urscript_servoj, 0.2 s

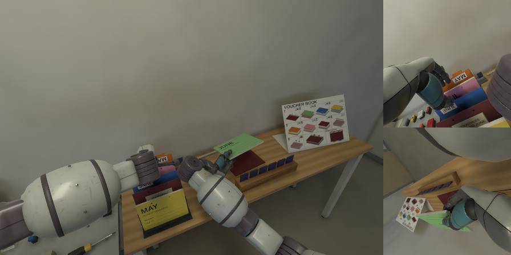R joints 42 8 -20 91 -48 -107 -120, 720 -356 207, 36 -92 14, -11 -19 -98, 3, tips 21 47 154, 34 69 154, 9 71 153. L joints 107 34 -105 109 30 -65 90, 774 4 279, 31 -3 -95, -94 9 -32, 40, tips 21 -28 153, 33 -88 155, 9 -88 155. Torso joints 534. Base. Camera 187 51 822, 77 -32 -55, -45 -89 -10
servoj([0.7324, 0.1428, -0.3477, 1.5873, -0.8459, -1.8695, -2.0861]) # right
rq_move(248) # right
set_thumb([0.021, 0.047, 0.154]) # right
set_index([0.034, 0.069, 0.154]) # right
set_middle([0.009, 0.071, 0.153]) # right
servoj([1.8715, 0.5889, -1.8281, 1.8958, 0.5240, -1.1422, 1.5669]) # left
rq_move(170) # left
set_thumb([0.021, -0.028, 0.153]) # left
set_index([0.033, -0.088, 0.155]) # left
set_middle([0.009, -0.088, 0.155]) # left
set_torso([0.534])
set_base([0.000, 0.000, 0.0000])

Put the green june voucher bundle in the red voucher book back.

servoj([0.7326, 0.1394, -0.3449, 1.5671, -0.8483, -1.8727, -2.0781]) # right
rq_move(255) # right
set_thumb([0.026, 0.079, 0.140]) # right
set_index([0.031, 0.054, 0.148]) # right
set_middle([0.008, 0.059, 0.147]) # right
servoj([1.8639, 0.5914, -1.8387, 1.9034, 0.4950, -1.1486, 1.5773]) # left
rq_move(169) # left
set_index([0.033, -0.089, 0.155]) # left
set_base([0.000, 0.000, 0.0001])
